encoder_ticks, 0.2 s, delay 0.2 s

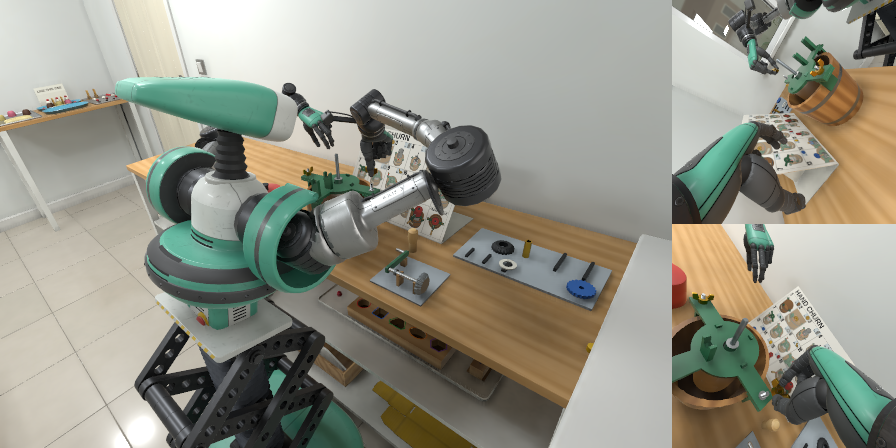R joints 144 50 -104 122 95 -64 45, 469 -64 262, 1 0 -100, 87 50 0, 5, tips 15 32 124, 16 59 126, 7 45 63, -10 43 56, -22 42 51. L joints 107 46 -77 48 135 -95 -100, 628 284 224, 23 -29 -93, 27 94 -23, 76, tips 16 -1 124, 24 -93 126, 6 -92 125, -10 -40 66, -21 -39 60. Torso joints 154. Base. Camera -267 -662 669, 60 61 -52, 68 -73 -9
3691,2615,866,3433,3130,1320,2560,5,15,32,124,16,59,126,7,45,63,-10,43,56,-22,42,51,3270,2573,1167,2593,3579,965,908,76,16,-1,124,24,-93,126,6,-92,125,-10,-40,66,-21,-39,60,154,0,0,2048

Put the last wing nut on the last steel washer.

3673,2617,860,3445,3112,1337,2564,0,16,44,120,18,46,121,7,45,63,-11,44,55,-21,41,51,3270,2573,1167,2593,3579,965,908,76,16,-1,125,24,-93,126,6,-93,125,-10,-40,66,-21,-39,60,154,0,0,2048
